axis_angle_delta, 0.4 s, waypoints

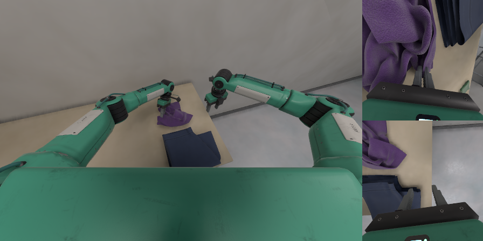R 575 -186 979, -1 0 -100, 42 -91 -1, 49. L 617 133 846, -50 22 -84, -77 34 54, 5. Base. Head 0 57. Camera 127 -1 1548, 54 0 -84, 0 -100 0

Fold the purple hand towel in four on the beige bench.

right position: 0.0 0.0 0.0
left position: -0.1 0.1 3.0; rotation: -0.43 -0.90 -0.01 4.3; gripper: 0.4
base: 0.0 0.0 0.0
head: 0.1 0.0
